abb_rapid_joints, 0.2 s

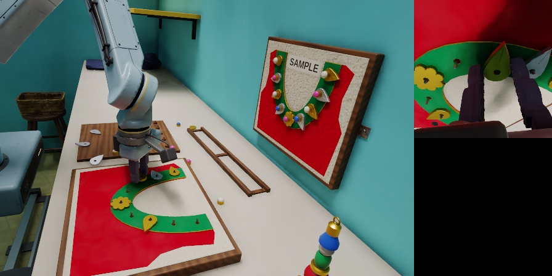R joints -8 39 -46 124 39 44 136, 429 -183 56, 1 1 -100, 66 75 2, 26. Torso joints 481. Base. Camera 371 -696 385, 36 84 -41, 93 -36 8
MoveAbsJ [-8.4,38.9,-46.3,124.4,38.8,43.6,135.5], vmax, fine, tool0;
g_MoveTo 25.6;
Set_torso [480.5];
Set_base [0.0,0.0,0.0];

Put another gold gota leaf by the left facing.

MoveAbsJ [-7.9,39.3,-45.7,124.5,39.7,43.1,135.0], vmax, fine, tool0;
g_MoveTo 16.0;
